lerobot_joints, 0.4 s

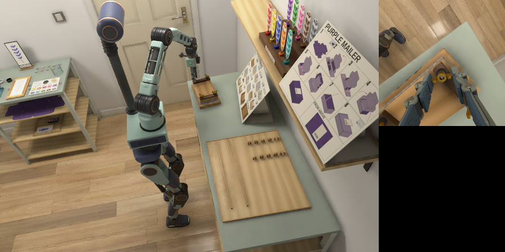R joints -57 43 -1 89 1 48 77, 338 459 112, 0 -1 -100, 36 93 0, 36. Torso joints 424. Base. Camera 211 -1180 1399, 1 68 -73, 98 -15 -12
{"j1.pos": -57.2, "j2.pos": 42.9, "j3.pos": -1.4, "j4.pos": 88.9, "j5.pos": 0.9, "j6.pos": 48.4, "j7.pos": 76.8, "grip.pos": 26, "t1.pos": 424.4, "forward.pos": 0.0, "left.pos": 0.0, "turn_left.pos": 0.0}

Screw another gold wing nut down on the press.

{"j1.pos": -66.2, "j2.pos": 43.6, "j3.pos": -14.0, "j4.pos": 89.2, "j5.pos": 12.4, "j6.pos": 48.8, "j7.pos": 120.9, "grip.pos": 19, "t1.pos": 424.5, "forward.pos": 0.0, "left.pos": -0.1, "turn_left.pos": 0.0}
